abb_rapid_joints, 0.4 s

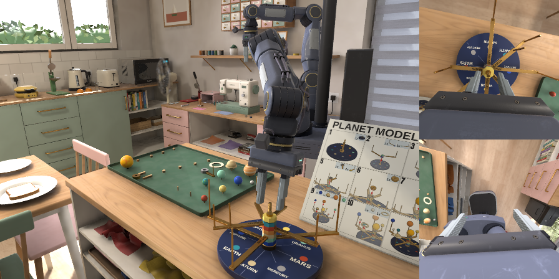R joints -19 6 15 91 -18 94 34, 353 -131 1248, 0 0 -100, 0 -100 0, 110. L joints 86 38 -32 59 35 60 -40, -40 799 976, 4 20 -98, 98 -21 0, 39. Torso joints 576. Base. Camera -215 1416 1317, 45 -85 -29, -89 -46 -3
T_ROB_R: MoveAbsJ [-18.8,6.1,14.6,90.9,-18.2,94.4,33.8], vmax, fine, tool0;
T_ROB_R: g_MoveTo 110.0;
T_ROB_L: MoveAbsJ [86.2,38.1,-32.0,58.9,35.4,60.0,-40.4], vmax, fine, tool0;
T_ROB_L: g_MoveTo 38.9;
Set_torso [576.2];
Set_base [0.0,0.0,0.0];

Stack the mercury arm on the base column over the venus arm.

T_ROB_L: MoveAbsJ [69.2,26.3,-40.5,76.8,29.4,53.3,-24.6], vmax, fine, tool0;
T_ROB_L: g_MoveTo 43.9;
Set_base [-0.1,-0.1,0.0];
